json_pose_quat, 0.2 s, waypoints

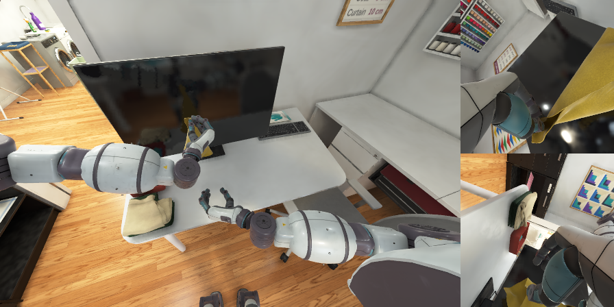R 427 30 463, 95 18 -26, -19 98 0, 42, tips 21 27 153, 30 89 154, 6 89 155. L 649 100 682, 89 42 19, -43 90 0, 0, tips 21 -49 154, 29 -63 155, 8 -61 155. Base. Head -5 48. Camera 104 -7 1073, 67 -6 -74, -9 -100 0
{"right": {"position": [0.427, 0.030, 0.463], "rotation": [0.606, -0.075, 0.790, 0.056], "gripper": 0.042, "thumb": [0.021, 0.027, 0.153], "index": [0.030, 0.089, 0.154], "middle": [0.006, 0.089, 0.155]}, "left": {"position": [0.649, 0.100, 0.682], "rotation": [0.752, -0.141, 0.621, 0.167], "gripper": 0.000, "thumb": [0.021, -0.049, 0.154], "index": [0.029, -0.063, 0.155], "middle": [0.008, -0.061, 0.155]}, "base": [0.000, 0.000, 0.000], "head": [-0.086, 0.836]}

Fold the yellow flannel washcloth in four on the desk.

{"right": {"position": [0.426, 0.030, 0.463], "middle": [0.006, 0.089, 0.154]}, "left": {"position": [0.650, 0.102, 0.684], "rotation": [0.766, -0.145, 0.600, 0.181], "thumb": [0.026, -0.086, 0.136], "index": [0.028, -0.037, 0.143], "middle": [0.007, -0.049, 0.148]}}
